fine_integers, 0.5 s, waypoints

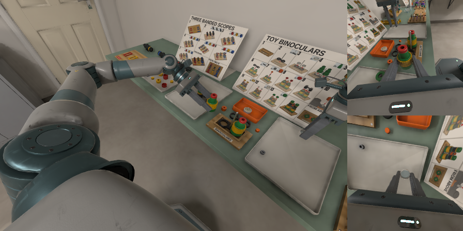R 676 -173 57, 0 0 -100, 98 -19 0, 35. L 575 191 72, 9 -86 -50, -99 -10 0, 48. Base. Camera 118 50 496, 53 41 -74, 61 -79 0
67589,-17340,5729,24238,19971,-46,3450,57470,19121,7219,16757,-15144,9664,4809,0,0,0

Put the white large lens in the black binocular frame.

64653,4942,7615,24252,19985,24,0,57462,19151,7234,16762,-15138,9691,3821,-6,11,3
